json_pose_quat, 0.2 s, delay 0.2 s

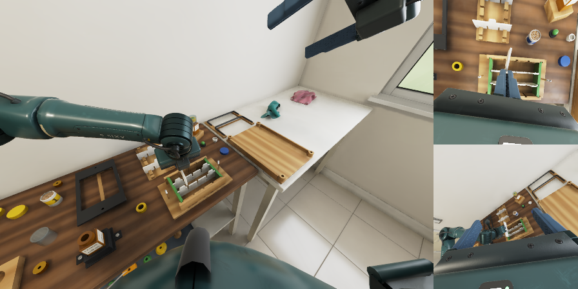R 402 -177 479, 69 50 -52, 32 -86 -39, 110. L 443 80 139, 40 17 -90, 38 -92 0, 3. Base. Camera 113 -9 501, 75 -8 -66, -11 -99 0
{"right": {"position": [0.402, -0.177, 0.479], "rotation": [0.257, -0.869, -0.062, -0.418], "gripper": 0.110}, "left": {"position": [0.443, 0.080, 0.139], "rotation": [0.045, -0.956, -0.191, -0.218], "gripper": 0.003}, "base": [0.000, 0.000, 0.000]}

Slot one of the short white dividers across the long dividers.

{"left": {"position": [0.434, 0.071, 0.121], "rotation": [0.059, -0.941, -0.255, -0.216], "gripper": 0.000}}
